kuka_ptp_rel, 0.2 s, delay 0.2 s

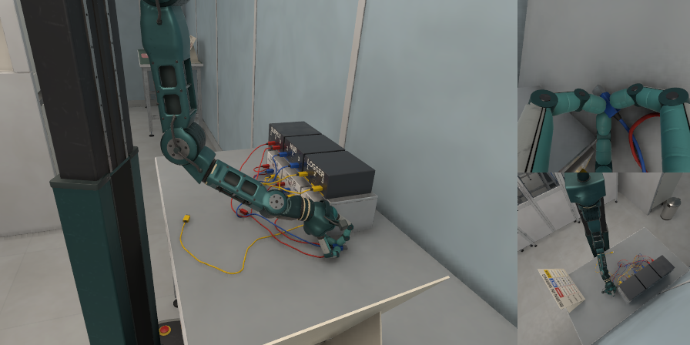R joints 1 -3 66 135 -18 40, 508 36 8, 59 12 -80, -78 -17 -60, 11, tips 0 -7 134, 15 9 136, -15 9 136. Torso joints 827. Base. Camera 327 -772 596, -6 90 -42, 100 8 3

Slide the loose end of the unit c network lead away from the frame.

PTP_REL {A1 1.55, A2 -0.79, A3 3.23, A4 -8.95, A5 0.47, A6 8.73}
GRIP(0.0)
SET_thumb({thumb_x 0.0, thumb_y 1.0, thumb_z -0.5})
SET_index({index_x -2.1, index_y 0.0, index_z -1.8})
SET_middle({middle_x 2.0, middle_y 0.0, middle_z -0.9})
